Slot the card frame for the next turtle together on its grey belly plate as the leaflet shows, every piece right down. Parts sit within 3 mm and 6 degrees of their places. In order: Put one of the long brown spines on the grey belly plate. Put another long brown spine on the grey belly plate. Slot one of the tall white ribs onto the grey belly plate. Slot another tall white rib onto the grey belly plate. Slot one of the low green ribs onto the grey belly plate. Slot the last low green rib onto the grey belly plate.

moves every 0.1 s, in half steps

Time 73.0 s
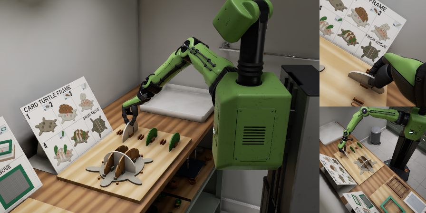C523 R462693654496600492409499542003t515536624i524554626m506554626r490540566e530599616

R500490500t501510497i499497498m500498498r500500497e496488499
R500474500t501513496i498495498m499496497e496472499
R500456497r500500497e498460499
R501448498t501510497i499494498m499495498r500500497e500454500
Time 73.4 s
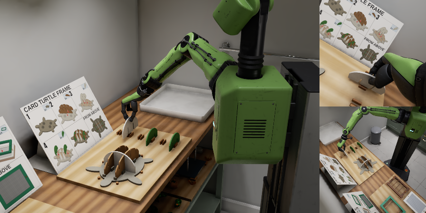C523 R461687654496600492409500542001t515539624i523555626m506555625r490540563e530594616

R501448498e500452500
R501456498m500495498r500500497e498454499
R501472498r500501497e497466500
R501488498501500498500e497484500
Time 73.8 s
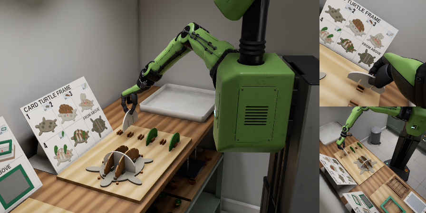C523 R462679654496600492409500542001t515539624i524554625m506555625r490541559e530585616

Rr500501497
hold
hold
Rr500501499
R498498493500496500500
